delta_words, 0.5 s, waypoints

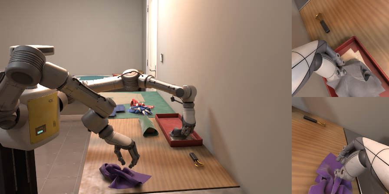R -73 498 1029, 12 99 11, 96 -9 -25, 22, tips 15 31 134, 25 69 135, 7 70 135, -12 70 131. L 220 511 1437, -6 89 45, -12 -46 88, 0, tips 17 -39 134, 26 -51 135, 8 -53 136, -11 -52 132. Base. Camera 571, 0 21 98, 100 -1 0

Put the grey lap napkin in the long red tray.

R right 0 open 1t500500500m500501500r500500500 L right 2 down 7 near 11t504469486i493517492m497510494 B500500500
